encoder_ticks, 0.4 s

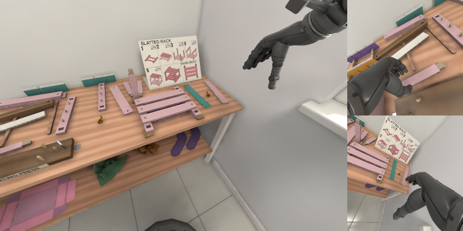R joints 128 68 -78 109 -92 94 -140, 467 -326 1089, 0 0 -100, 100 0 0, 96, tips 15 -12 123, 21 106 124, 4 106 125, -13 107 122, -28 104 102. L joints 82 80 -70 62 95 -60 3, 507 639 837, -5 -21 -98, -93 -34 12, 39, tips 15 -20 124, 21 -74 125, 4 -74 125, -13 -74 122, -28 -76 109. Torso joints 179. Base. Camera 164 -14 1262, 69 -14 -71, -17 -99 3
3500,2825,1162,3285,999,3122,455,96,15,-12,123,21,106,124,4,106,125,-13,107,122,-28,104,102,2985,2961,1251,2757,3127,1362,2084,39,15,-20,124,21,-74,125,4,-74,125,-13,-74,122,-28,-76,109,179,0,0,2048

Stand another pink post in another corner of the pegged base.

3500,2825,1161,3285,999,3122,455,96,15,-12,123,21,106,124,4,106,125,-13,107,122,-28,104,102,2980,2960,1251,2758,3128,1365,2086,39,15,-20,124,21,-74,125,4,-74,125,-13,-75,122,-28,-76,109,179,0,0,2048
